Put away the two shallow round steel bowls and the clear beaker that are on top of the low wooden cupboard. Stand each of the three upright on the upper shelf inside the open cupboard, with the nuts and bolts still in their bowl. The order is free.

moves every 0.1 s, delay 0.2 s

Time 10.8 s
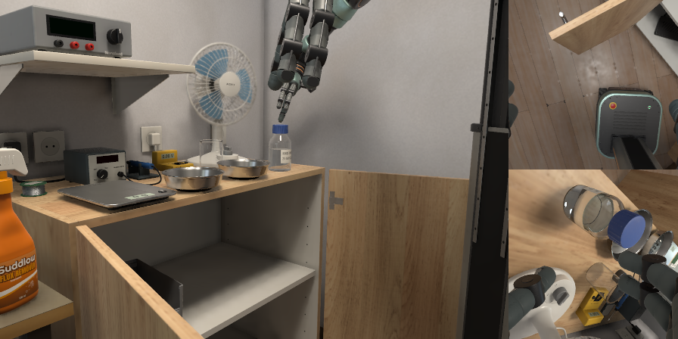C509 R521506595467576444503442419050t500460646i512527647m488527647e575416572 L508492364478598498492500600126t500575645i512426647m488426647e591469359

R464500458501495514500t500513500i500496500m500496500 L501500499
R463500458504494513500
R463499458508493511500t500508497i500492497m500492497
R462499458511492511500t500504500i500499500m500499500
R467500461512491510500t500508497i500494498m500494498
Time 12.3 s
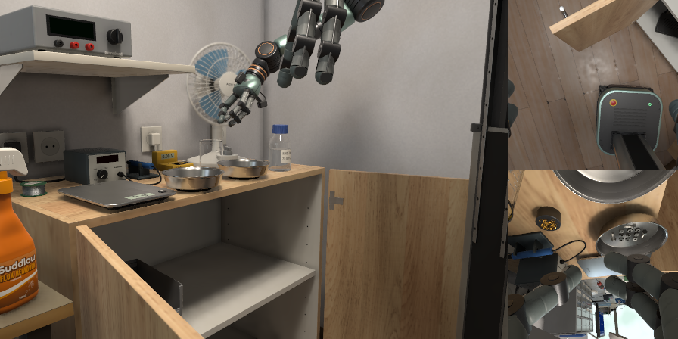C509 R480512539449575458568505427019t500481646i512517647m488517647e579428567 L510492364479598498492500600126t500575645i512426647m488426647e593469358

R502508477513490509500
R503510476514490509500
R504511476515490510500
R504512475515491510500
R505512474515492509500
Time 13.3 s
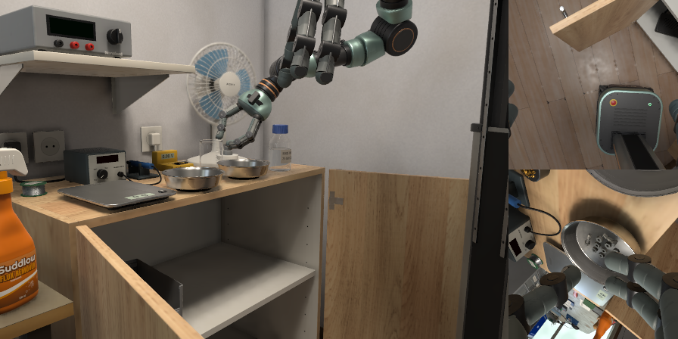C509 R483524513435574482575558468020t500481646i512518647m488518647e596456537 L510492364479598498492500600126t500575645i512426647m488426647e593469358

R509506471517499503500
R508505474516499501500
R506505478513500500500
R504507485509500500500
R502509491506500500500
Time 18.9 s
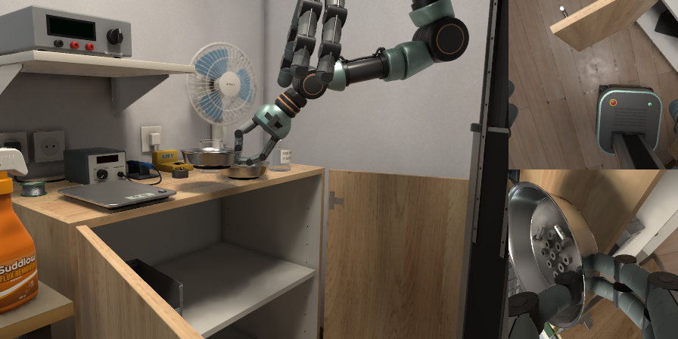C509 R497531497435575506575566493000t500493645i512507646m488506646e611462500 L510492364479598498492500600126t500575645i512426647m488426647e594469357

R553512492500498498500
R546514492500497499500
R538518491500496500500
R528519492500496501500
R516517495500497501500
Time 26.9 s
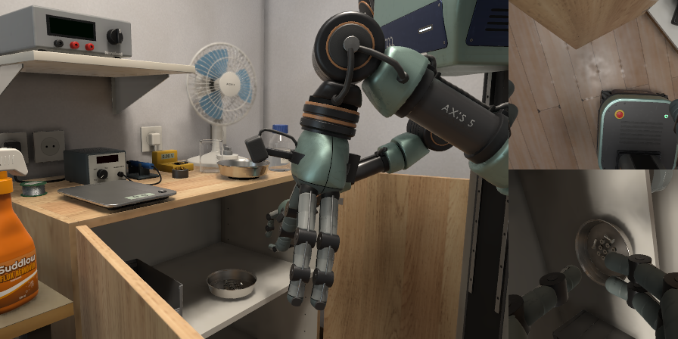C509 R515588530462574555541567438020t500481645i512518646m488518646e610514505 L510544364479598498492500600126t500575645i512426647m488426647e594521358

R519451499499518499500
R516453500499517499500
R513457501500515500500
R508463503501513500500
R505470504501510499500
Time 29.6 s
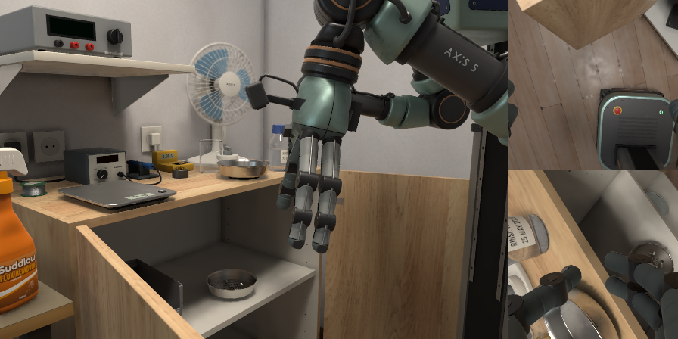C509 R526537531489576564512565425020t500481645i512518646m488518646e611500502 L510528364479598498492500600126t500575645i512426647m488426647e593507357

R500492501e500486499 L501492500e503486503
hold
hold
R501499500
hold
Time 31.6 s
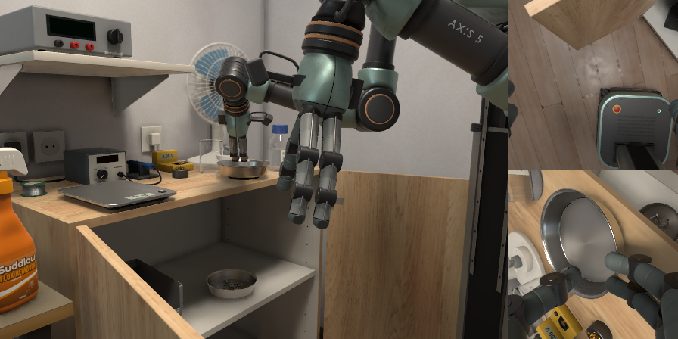C509 R491531522506575566493566425020t500481645i512518646m488518646e566504488 L510525364479598498492500600126t500575645i512426647m488426647e594501357

R501499501500500500500
R501499500
R501500500
R500507499
R500515499
R501521502
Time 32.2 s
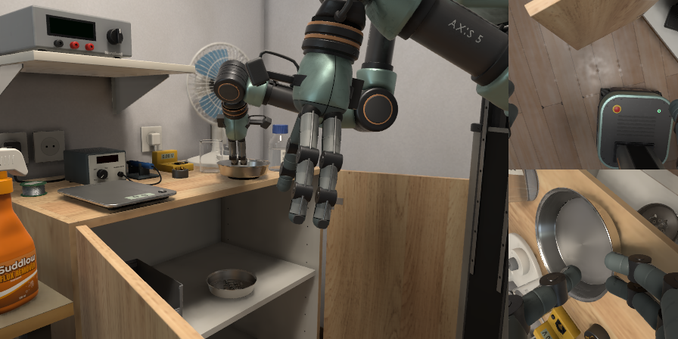C509 R491534522507575565493566425020t500481645i512518646m488518646e565504489 L510525364479598498492500600126t500575645i512426647m488426647e594501357

R501522505
R501519505
R501514504
R502507503
hold
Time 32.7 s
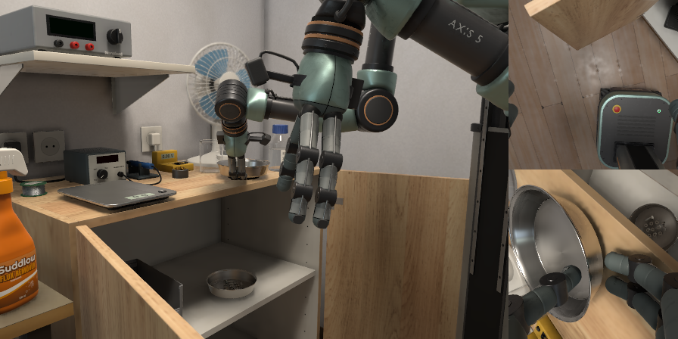C509 R491544523507575566493566425020t500481645i512518646m488518646e566504491 L510524364479598498492500600126t500575645i512426647m488426647e594501357

hold
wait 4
R501498500
hold
hold
hold
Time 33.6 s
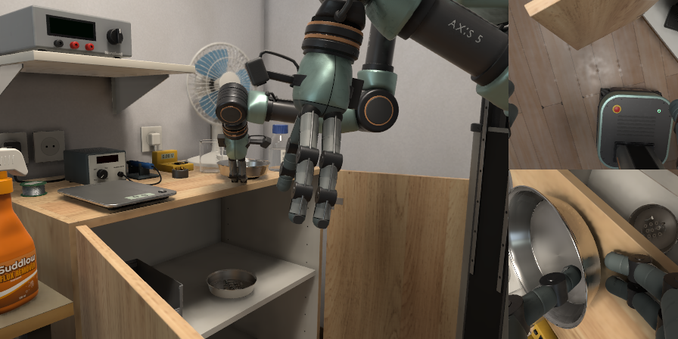C509 R491545524507575565493566425020t500481645i512518646m488518646e566504492 L510524364479598498492500600126t500575645i512426647m488426647e594501357

Rt500505500i500496500m500495500
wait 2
Rt500505500i500496500m500495500
Rt500505500m500495500
Ri500496500m500495500
Rt500505500i500496500m500495500
Rt500499500m500500499
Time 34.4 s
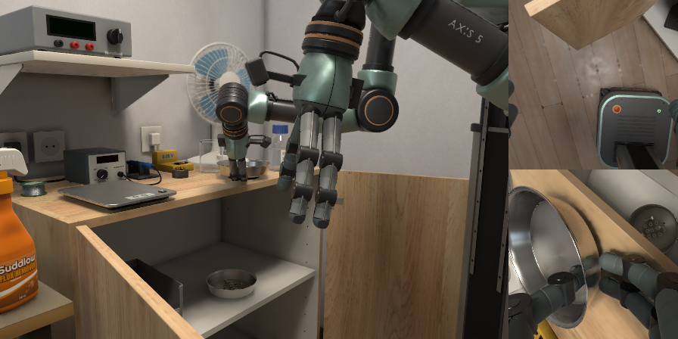C509 R491545524507575565493566425007t500488645i512513646m488511647e566504492 L510524364479598498492500600126t500575645i512426647m488426647e594501357

Rt500499500i500496501
Ri500496500m500501499
Ri500496500
Rt500508497i500496498m500496499
Rt500516493i500490495m500489496
Rt500523488i500484492m500484493
Rt500521488i500484491
Ri500483491m500485493
R500498500
R501494500
R501489500
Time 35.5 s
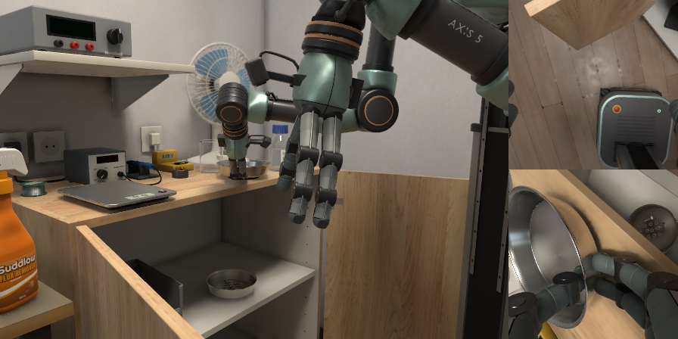C509 R491545524507576565493565425000t500491645i512507646m488508645e566504492 L510524364479598498492500600126t500575645i512426647m488426647e594501357

R503484500
R506483499 L501499500
R510484499
R510488499501501500500
R506494500
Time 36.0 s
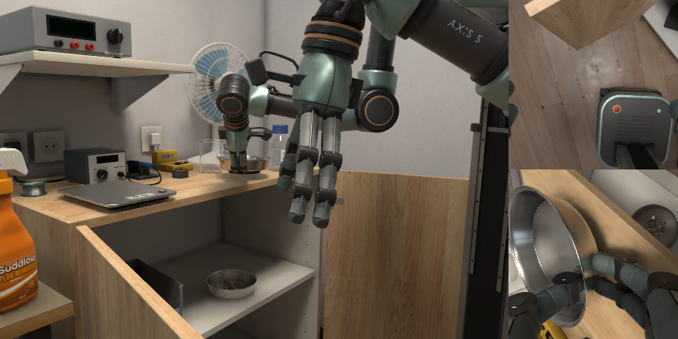C509 R492540524506576565493565424000t500491645i512507646m488508645e567504492 L510524364479598498492500600126t500575645i512426647m488426647e594501357

hold
hold
hold
R514496499
R528494499
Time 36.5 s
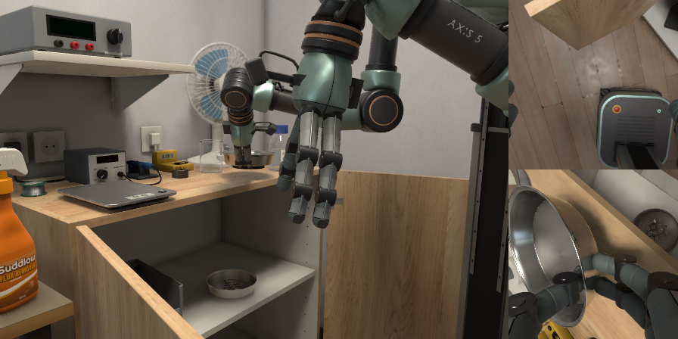C509 R494537523507576565492565425000t500491645i512507646m488508645e569504491 L510524364479598498492500600126t500575645i512426647m488426647e594501357

R542496500501502500500
R549498502501504500500
R552501504501505500500
R552502506501506500500
R553502507501507500500
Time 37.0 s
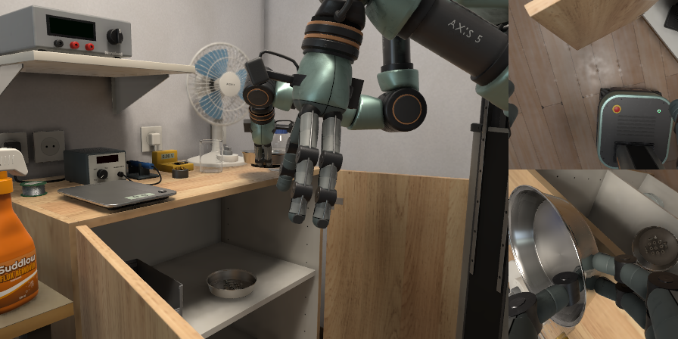C509 R510536523509576565490565425000t500491645i512507646m488508645e584504489 L510524364479598498492500600126t500575645i512426647m488426647e594501357

R552501506501507500500
R547503505501508500500
R542505504501508500500
R534507505501508500500
R525509505501507500500
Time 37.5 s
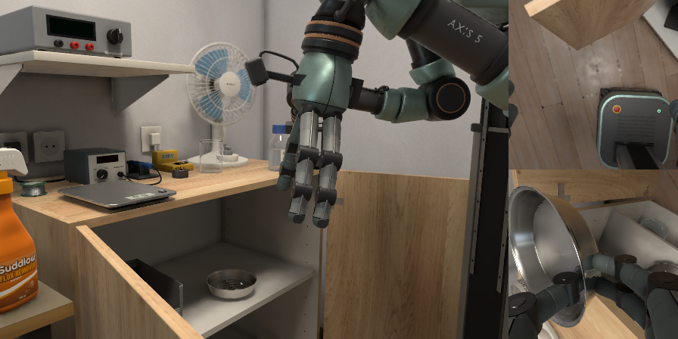C509 R537538526516576564481565427000t500491645i512507646m488508645e607497492 L510524364479598498492500600126t500575645i512426647m488426647e594501357

R516511504501505499500
R508511502500503499500
R503506501
R501501500
hold
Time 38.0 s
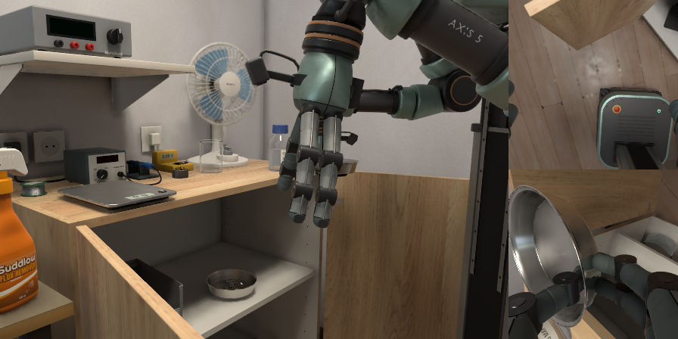C509 R549543528523576561473566429000t500491645i512507646m488508645e615493498 L510524364479598498492500600126t500575645i512426647m488426647e594501357

hold
R500499500
R500504500e500504499 L500504500e499504501
R500511500e500512499 L500512500e499512501
R500519500e500519499 L501520500e500519501
R500524500e500522499 L501525500e502522502
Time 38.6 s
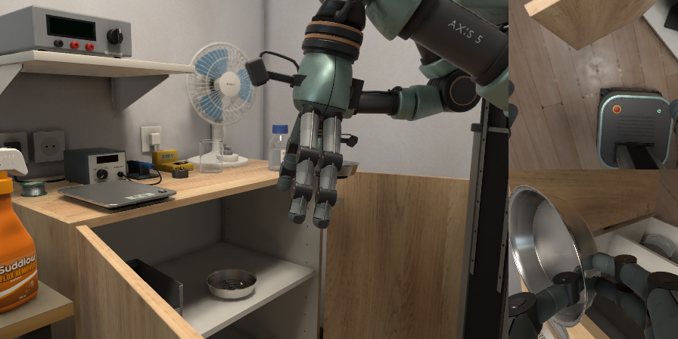C509 R549545528523576561473565429000t500491645i512507646m488508645e615493498 L510525364479598498492500600126t500575645i512426647m488426647e594502358

R500524500e500522499 L501525500e501522502
R501523500e500522499 L500523500e500522501
R501520500e500521499 L500521500e499522500
R501519500e500521499 L500520500e499521500
R500515500e500521498 L501515500e497521498
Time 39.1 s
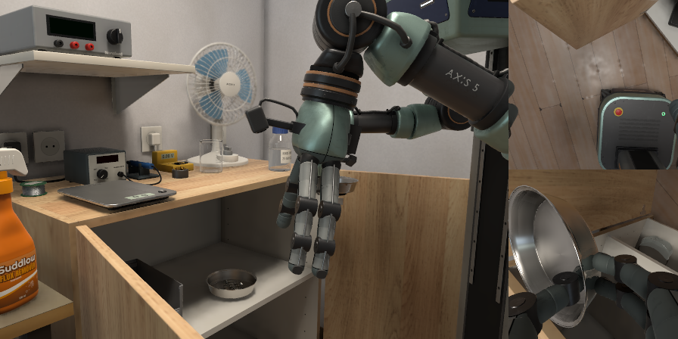C509 R549557528523576561473565429000t500491645i512507646m488508645e614504498 L510538364479598498492500600126t500575645i512426647m488426647e594513358

R500507500e501515498 L501507500e496515497
hold
hold
hold
hold
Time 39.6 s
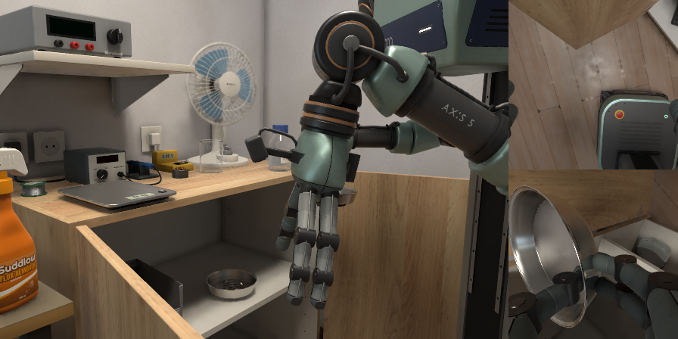C509 R549563528523576561473565429000t500491645i512507646m488508645e615513498 L510544364479598498492500600126t500575645i512426647m488426647e593521357

R497511503501498500500
R492524507501497500500
R487534512501494500500
R482539516500492500500
R480542518500492500500
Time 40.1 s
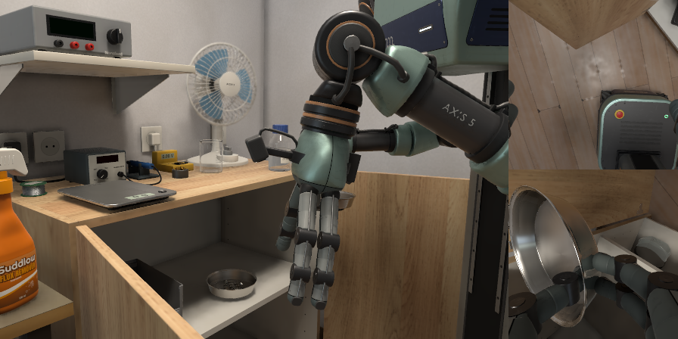C509 R548569530521575562475566429000t500491645i512507646m488507645e613513500 L510544364479598498492500600126t500575645i512426647m488426647e594521358

R479542520500492500500
R479541521500491500500
R479541523501491500500
R479541524501492500500
R479540524500492500500
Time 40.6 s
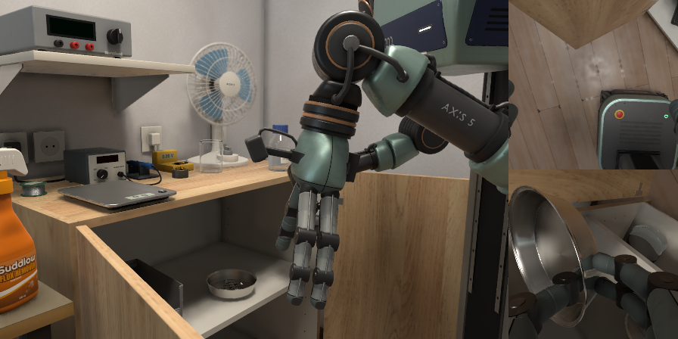C509 R537591540512575565486566426000t500491645i512507646m488507645e603517509 L510544364479598498492500600126t500575645i512426647m488426647e594521357

R479539524500492500500
R479538525500492500500
R480536526500492500500
R481535526500492500500
R485530522500493500500
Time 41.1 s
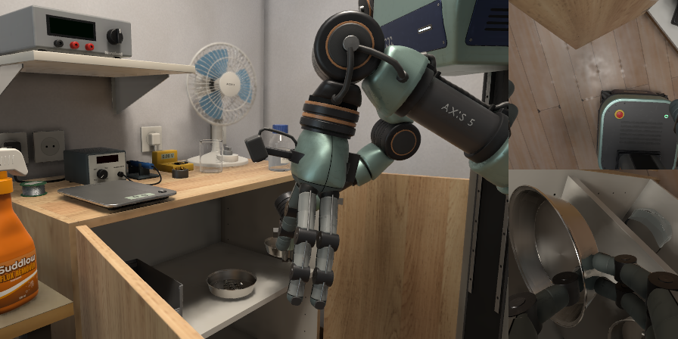C509 R524616555502575566498566425000t500491645i512507646m488507645e582522514 L510544364479598498492500600126t500575645i512426647m488426647e594521357

R488525519500494500500
R493519513501496500500
R497515507
R500510502500499500500
R501505500
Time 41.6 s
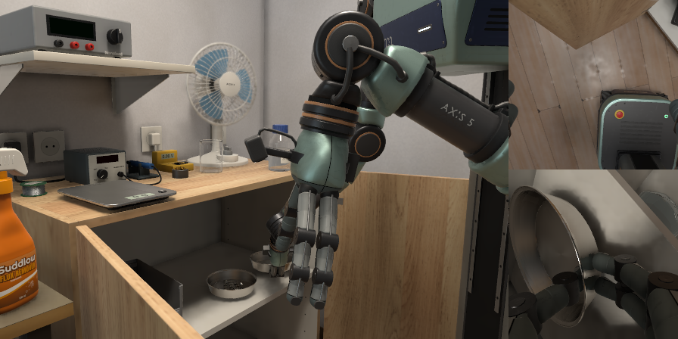C509 R517629565496575566506566425000t500491645i512507646m488507645e566522514 L510544364479598498492500600126t500575645i512426647m488426647e594521357

R501502500
hold
hold
R501499499
hold
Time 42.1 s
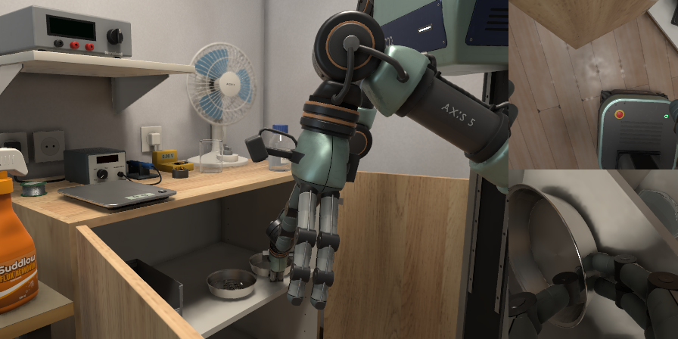C509 R516633565495575566507566425000t500491645i512507646m488507645e559521513 L510544364479598498492500600126t500575645i512426647m488426647e594521357

hold
R501499500t500515493i500487494m500489495
R500499501t500505498i500496499m500496499
Rt500499500i500501500m500501500
Rt500498500i500502500m500502500
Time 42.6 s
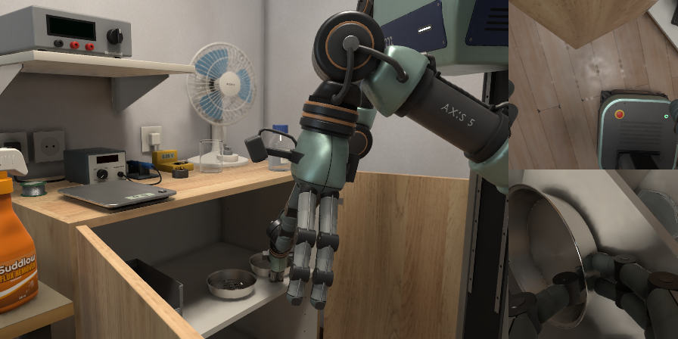C509 R516633565495575566507566425000t500491645i512507646m488507645e559521513 L510544364479598498492500600126t500575645i512426647m488426647e594521358

Rt500498499i500504500m500504500
R501498500t500497499i500505500m500505500
R500494499t500487500i500514501m500513501
R501489497t500479500i500521500m500521501
R502481493500501501500t500475500i500526500m500527501
R503474488499502503500t500473500i500528500m500529500
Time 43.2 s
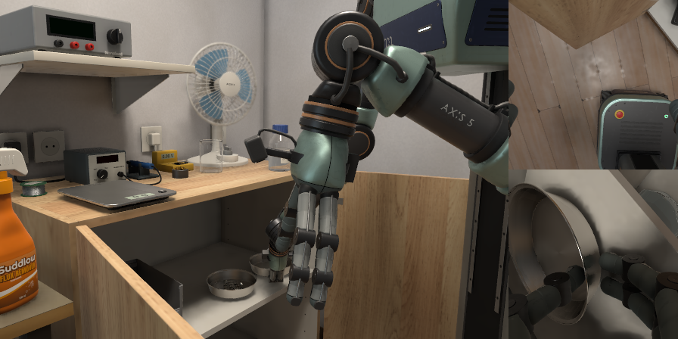C509 R516631565495575566506566425018t500481645i512516647m488516646e561521514 L510544364479598498492500600126t500575645i512426647m488426647e594521357

R504469481498504506500t500473500i500529500m500529500
R506467475496507508500t500478500i500523500m500522500
R508464470494508510500
R510459466492509510500
R511456466490509510500
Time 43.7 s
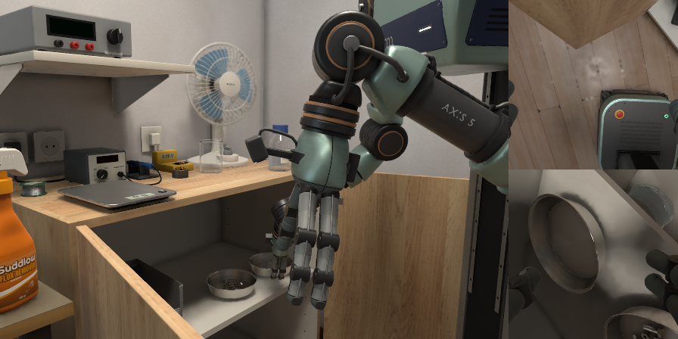C509 R519615554493578562492561421098t500442646i512556647m488557647e586521516 L510544364479598498492500600126t500575645i512426647m488426647e594521358

R511455467489509509500
R509453467488509508500
R505452469487510506500
R500451472487510505500
R495449476486510504500
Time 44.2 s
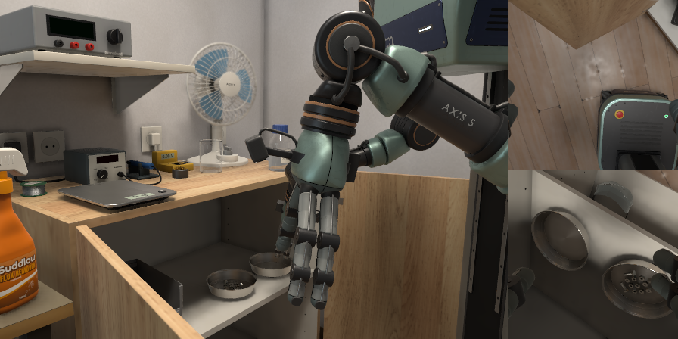C509 R524591536489588546471541414101t500440646i512558647m488558647e604514520 L510544364479598498492500600126t500575645i512426647m488426647e594521358

R491449478486510503500
R488448479487510502500
R487449480489509501500
R485448482490508500500
R482451487492506500500
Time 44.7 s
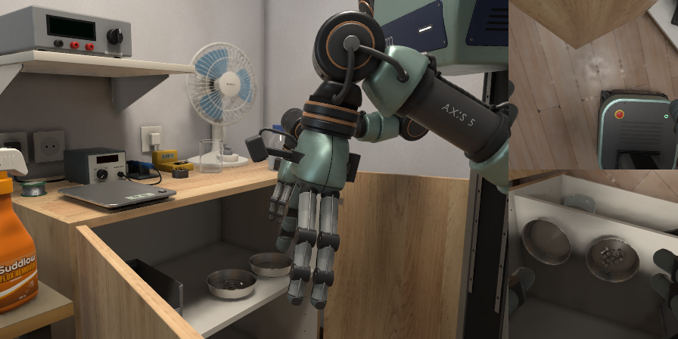C509 R519564523491596526454519413101t500440646i512558647m488558647e599509535 L510544364479598498492500600126t500575645i512426647m488426647e594521358

R477453496494504501500
R472458507498504502500
R468461518503505505500
R467467525506507508500
R466470531509509511500
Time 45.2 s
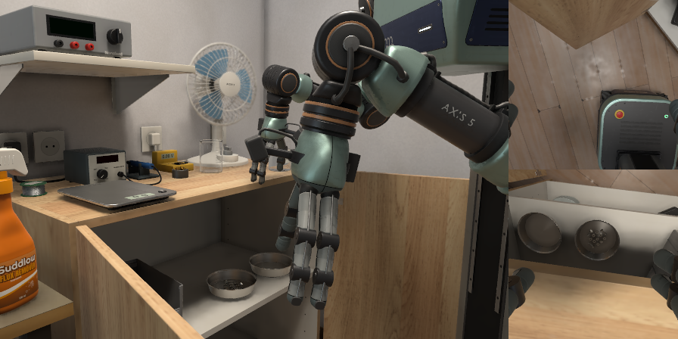C509 R508542522490598519447511416101t500440646i512558647m488558647e582502550 L510544364479598498492500600126t500575645i512426647m488426647e594521357

R467474533509510513500
R467476533509510514500
R468476532508510514500
R470476530507509514500
R474477529506507514500
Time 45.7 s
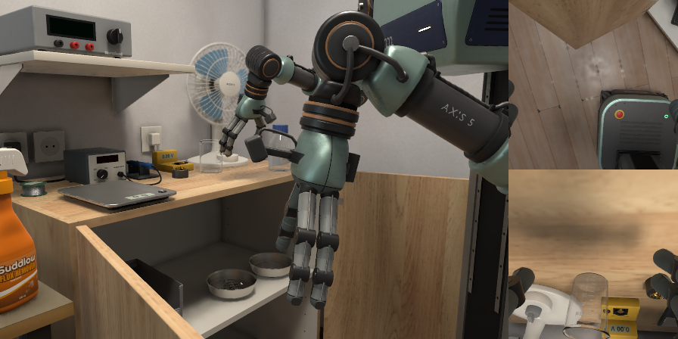C509 R489528539475590536431510428101t500440646i512558647m488558647e569490562 L510544364479598498492500600126t500575645i512426647m488426647e594521357

R480482525505504512500
R486489520504502509500
R490497515502501505500
R494501509501501503500
R498501503
